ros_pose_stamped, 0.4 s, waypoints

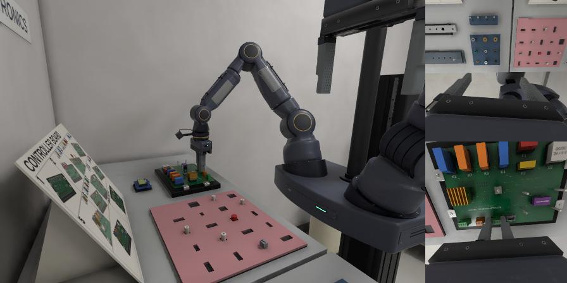R 419 -333 41, 0 0 -100, 10 -99 0, 19. L 392 289 357, 0 0 -100, 0 -100 0, 110. Base. Camera 686 510 347, -35 -91 -21, -94 35 1
right_pose: {position: {x: 0.4192, y: -0.3325, z: 0.0411}, orientation: {x: -0.999, y: -0.051, z: 0.001, w: 0.001}}
right_gripper: {position: 0.0192}
left_pose: {position: {x: 0.3922, y: 0.2894, z: 0.3574}, orientation: {x: -1.000, y: 0.000, z: 0.001, w: 0.000}}
left_gripper: {position: 0.1100}
base: {forward: 0.0000, left: 0.0000, turn_left: 0.000}

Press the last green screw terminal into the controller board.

right_pose: {position: {x: 0.4197, y: -0.3320, z: 0.0403}, orientation: {x: -0.999, y: -0.050, z: 0.001, w: 0.002}}
right_gripper: {position: 0.0342}
left_pose: {position: {x: 0.3917, y: 0.2900, z: 0.3577}, orientation: {x: -1.000, y: 0.000, z: 0.000, w: 0.000}}
base: {forward: 0.0000, left: -0.0001, turn_left: 0.000}
